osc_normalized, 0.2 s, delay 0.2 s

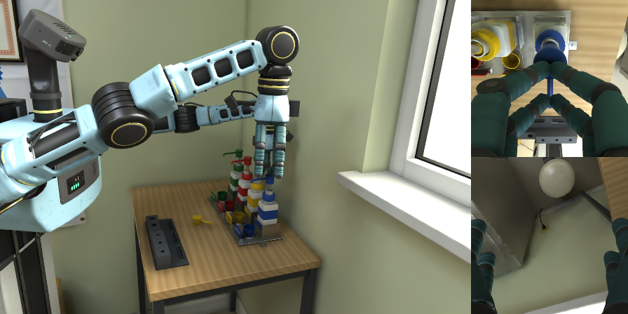R 577 -114 421, 0 0 -100, 0 100 0, 112, tips 19 -66 131, 19 66 131, -19 66 131, -19 -66 131. L 584 314 242, 0 0 -100, 39 -92 0, 0, tips 18 7 132, 19 -7 132, -19 -6 132, -19 8 132. Base. Camera 553 -787 642, -6 95 -31, 100 7 4

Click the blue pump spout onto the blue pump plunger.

[-0.020, -0.009, 0.000, 0.002, -0.006, 0.000, -1.00, 0.000, 0.000, 0.000, 0.000, 0.000, 0.000, 0.000, 0.000, 0.000, 0.000, 0.000, 0.000, -0.007, -0.006, -0.046, 0.000, 0.000, 0.000, 1.00, 0.000, -0.088, -0.099, 0.000, 0.094, -0.169, 0.000, 0.089, -0.173, 0.000, -0.093, -0.173, 0.000, 0.000, 0.000]
